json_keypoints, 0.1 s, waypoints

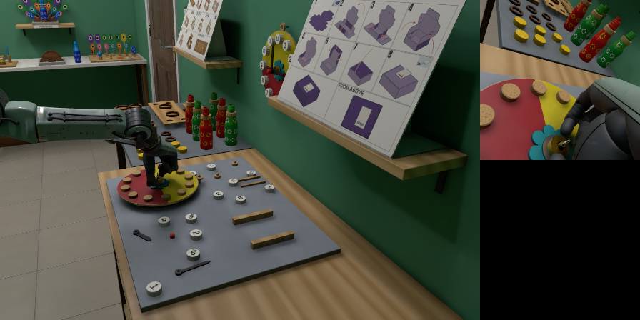R 490 -187 50, 1 0 -100, 97 25 1, 16, tips 23 32 128, 23 81 131, 8 52 89, -13 49 80. Base. Camera -303 -932 610, 79 45 -42, 51 -86 2
{"arm": {"points": [488.6, -186.1, 170.5, 472.2, -191.1, 50.4, 506.8, -182.1, 50.6], "thumb": [22.5, 31.6, 128.2], "index": [23.3, 80.6, 130.7], "middle": [8.2, 52.5, 89.4], "ring": [-13.2, 48.6, 79.6]}, "base": [0.0, 0.0, 0.000]}

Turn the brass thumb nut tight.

{"arm": {"points": [491.2, -185.5, 170.5, 479.9, -199.2, 50.5, 502.0, -171.5, 50.5], "thumb": [22.6, 31.7, 128.2], "middle": [8.2, 52.5, 89.6], "ring": [-13.2, 48.6, 79.7]}}
